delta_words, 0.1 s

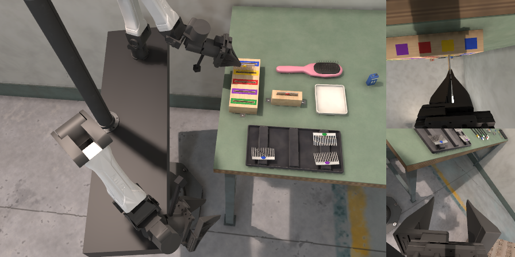R -40 1024 323, 76 61 22, 54 -40 -74, 75. L 71 1003 832, 93 35 -10, 11 1 99, 1. Camera 1085, -7 86 50, 100 9 0

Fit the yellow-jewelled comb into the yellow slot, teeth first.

L up 4 ccw 1 tipleft 1 close 1
